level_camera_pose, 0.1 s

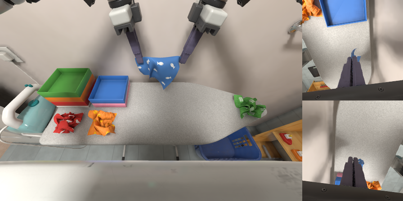R 127 234 367, -21 98 0, 0 0 -100, 3. L -45 235 368, 21 98 0, 1 0 100, 3. Base. Head 0 55. Camera 1344, 0 82 57, 100 0 0
R532559342479598500500500400003 L489559342521598500501500600003 B500500500 E500500

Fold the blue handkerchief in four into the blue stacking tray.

R532563342479598500500500400005 L488563342521598500500500600000
